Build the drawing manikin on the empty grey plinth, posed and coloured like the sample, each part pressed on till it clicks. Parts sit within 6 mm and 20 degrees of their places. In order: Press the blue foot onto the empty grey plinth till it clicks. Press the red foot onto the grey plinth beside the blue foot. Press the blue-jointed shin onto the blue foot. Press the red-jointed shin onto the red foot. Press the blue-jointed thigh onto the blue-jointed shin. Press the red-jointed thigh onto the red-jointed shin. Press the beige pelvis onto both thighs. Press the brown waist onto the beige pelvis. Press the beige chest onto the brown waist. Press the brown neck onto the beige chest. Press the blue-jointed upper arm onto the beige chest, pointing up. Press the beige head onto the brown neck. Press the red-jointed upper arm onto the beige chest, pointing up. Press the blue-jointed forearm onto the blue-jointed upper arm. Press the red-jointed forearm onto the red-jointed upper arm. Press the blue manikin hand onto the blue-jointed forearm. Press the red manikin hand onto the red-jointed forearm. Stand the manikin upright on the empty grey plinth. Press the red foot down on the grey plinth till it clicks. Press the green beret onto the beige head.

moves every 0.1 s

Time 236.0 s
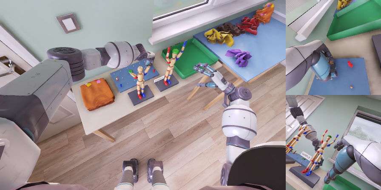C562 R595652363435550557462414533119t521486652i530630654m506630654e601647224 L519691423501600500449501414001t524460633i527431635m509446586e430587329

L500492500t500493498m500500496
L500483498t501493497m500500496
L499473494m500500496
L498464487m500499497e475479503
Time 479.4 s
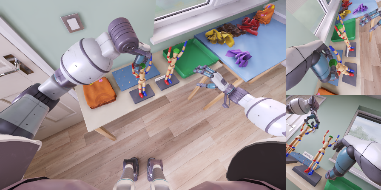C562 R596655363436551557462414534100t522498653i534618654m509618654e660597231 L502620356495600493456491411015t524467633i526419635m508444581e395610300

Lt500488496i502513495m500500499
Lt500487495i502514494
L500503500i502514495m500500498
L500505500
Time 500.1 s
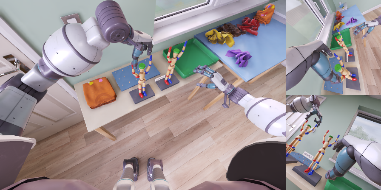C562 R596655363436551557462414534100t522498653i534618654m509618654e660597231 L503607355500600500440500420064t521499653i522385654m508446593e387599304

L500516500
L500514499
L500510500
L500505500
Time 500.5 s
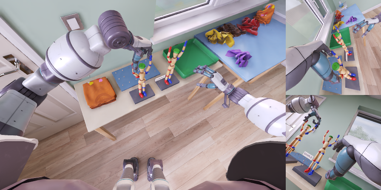C562 R596655363436551557462414534100t522498653i534618654m509618654e660597231 L503612355500600500440500420064t521499653i522385654m508446593e386601301

hold
hold
L500501500500501500500
L500501500500502500500
L500500500500503500500
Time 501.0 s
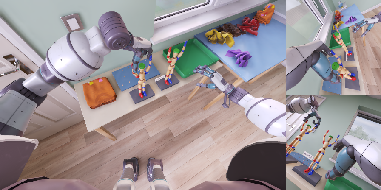C562 R596655363436551557462414534100t522498653i534618654m509618654e660597231 L503613355500600500439500420064t521499653i522385654m508446593e386602301

L500499500500504500500
L500500500500504500500
L500501500499503500500
L500500500499503500500
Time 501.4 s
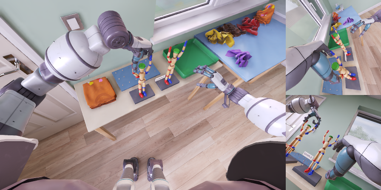C562 R596655363436551557462414534100t522498653i534618654m509618654e660597231 L503613355500600500436500423064t521499653i522385654m508446593e386601301

L500499500500503500500
L500500500500504500500
L500500500500504500500
L500500500500504500500
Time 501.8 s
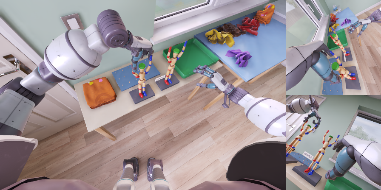C562 R596655363436551557462414534100t522498653i534618654m509618654e660597231 L503613355500600500432500427064t522499654i522385654m508446593e385600301

L500500500500503500500
L500500500500503500500e496495500
L500500500500503500500i499500501
hold
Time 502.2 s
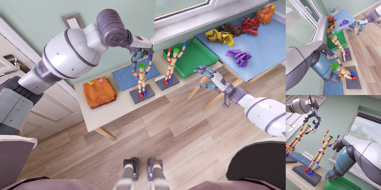C562 R596655363436551557462414534100t522498653i534618654m509618654e659597231 L503613356500600500429500430064t522500654i521384654m508446593e384599301

Lt499500499
L500500500500501500500
hold
Lt499499500
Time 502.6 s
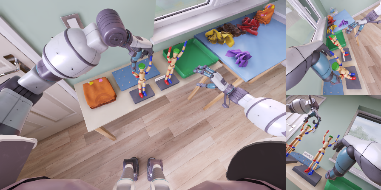C562 R596655363436551557462414534100t522498653i534618654m509618654e659597231 L503613355500600500428500431064t522500653i521384655m508446593e384599301

Li501501499
hold
L500500500500501500500
L500500500500502500500
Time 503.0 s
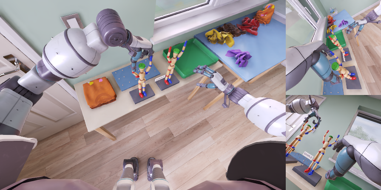C562 R596655363436551557462414534100t522498653i534618654m509618654e659597231 L503613355500600500427500431063t521499653i521385654m508446593e384599301

L500500501500503500500
L500500501500503500500t499500501
hold
hold
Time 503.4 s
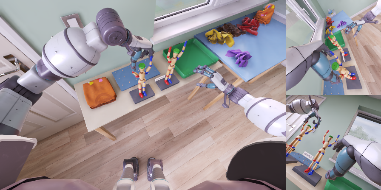C562 R596655363436551557462414534100t522498653i534618654m509618654e660597231 L503613356500600500425500434064t521499654i521385654m508446593e384598301

Li501499501
hold
Lt500500499
L500500500500498499500i500501500
L500500500500495499500
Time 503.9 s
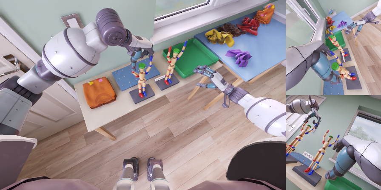C562 R596655363436551557462414534100t522498653i534618654m509618654e659597231 L503613356500600500426500433064t521499653i522384655m508446593e383598301

L500500499500493500500i499501500
L500499500500493501500
L500500500500493500500
L500500500500493500500
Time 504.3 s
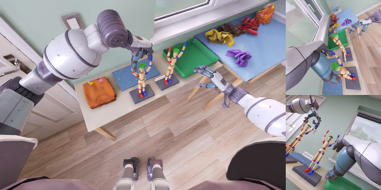C562 R596655363436551557462414534100t522498653i534618654m509618654e659597231 L503613356501600500434500425063t521499653i521385655m508446593e384600301

L500500499500493500500
L500500500501494500500
L500500500500496500500
L500501500500498501500
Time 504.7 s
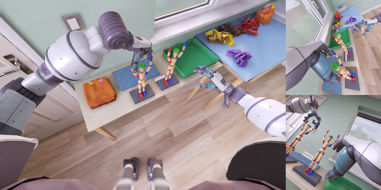C562 R596655363436551557462414534100t522498653i534618654m509618654e659597231 L503613356501600500439500421063t521499653i521385655m508446593e386601301

L500500500
hold
L500498500
L500493500
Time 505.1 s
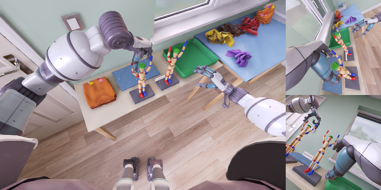C562 R596655363436551557462414534100t522498653i534618654m509618654e660597231 L503613355500600500440500420063t521499653i521385655m508446593e386601301

L500485500
L500472500
L499461500
L497458499
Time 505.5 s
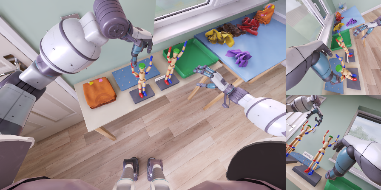C562 R596655363436551557462414534100t522498653i534618654m509618654e659597231 L503600356500600500440500420063t521499653i521385655m508446593e387597306

L492464497
L480475493
L467484488
L454492484
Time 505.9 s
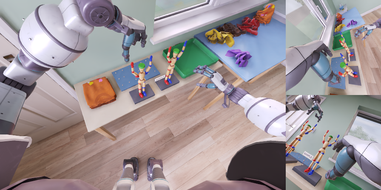C562 R596655363435551557462414534100t522498653i534618654m509618654e659597231 L493591352500600501439500420063t521499653i521385655m508446593e382591305

L447497481
L444500480
L445501480
L448501481e450475446
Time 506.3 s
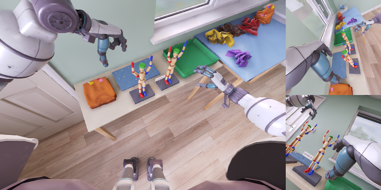C562 R596655363436551557462414534100t522498653i534618654m509618654e660597231 L471590344500600501439501420063t521499653i521385655m508446593e361585287

L454501483
L465500488
L478500493
L490500497
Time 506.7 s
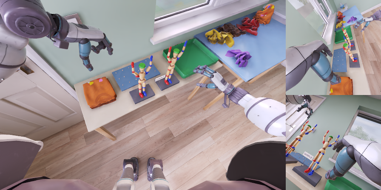C562 R596655363436551557462414534100t522498653i534618654m509618654e660597231 L459590340500600501439500420063t521499653i521385655m508446593e348576270

hold
hold
hold
hold
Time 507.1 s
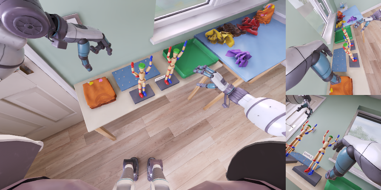C562 R596655363436551557462414534100t522498653i534618654m509618654e659597231 L458590339500600500439500420063t521499653i521385655m508446593e347575269

hold
hold
hold
hold
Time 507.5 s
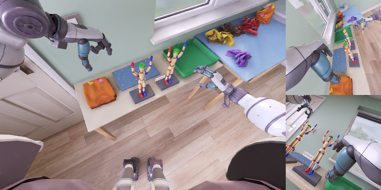C562 R596655363436551557462414534100t522498653i534618654m509618654e659597231 L458590339500600500439500420063t521499653i521385655m508446593e347575269

hold
hold
hold
hold
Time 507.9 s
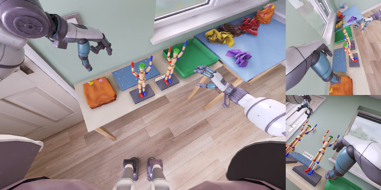C562 R596655363436551557462414534100t522498653i534618654m509618654e660597231 L458590339500600500439500420063t521499653i521385655m508446593e347575269

done
